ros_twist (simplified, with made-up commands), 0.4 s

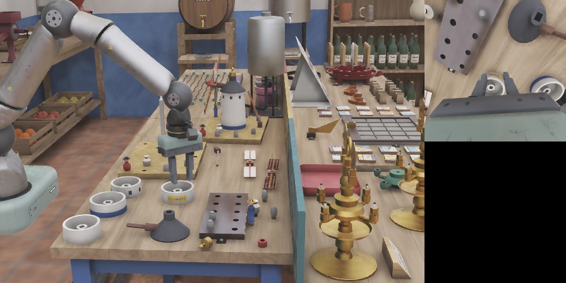R 561 -17 94, 0 1 -100, -81 -58 0, 36. Base. Camera 795 -1416 647, -10 95 -31, 99 10 -3

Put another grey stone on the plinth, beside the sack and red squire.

twist: {linear: {x: 0.150, y: -0.166, z: -0.030}, angular: {x: -0.01, y: -0.01, z: -0.47}}
gripper: {position: 0.036}
cmd_vel: {linear: {x: 0.000, y: 0.000}, angular: {z: 0.000}}
